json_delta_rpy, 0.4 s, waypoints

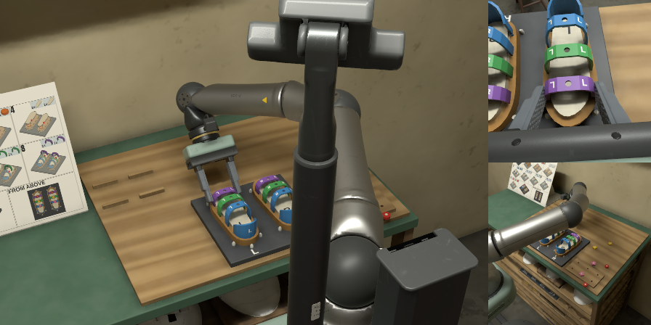R 518 25 62, -71 0 -70, 0 100 0, 58. Base. Camera -688 532 1141, 72 -33 -61, -42 -91 -1

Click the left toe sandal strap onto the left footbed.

{"arm": {"position": {"x": 0.2, "y": 0.0, "z": -3.4}, "rotation": {"roll": 0.0, "pitch": 0.9, "yaw": 0.0}, "grip": 0.43}}
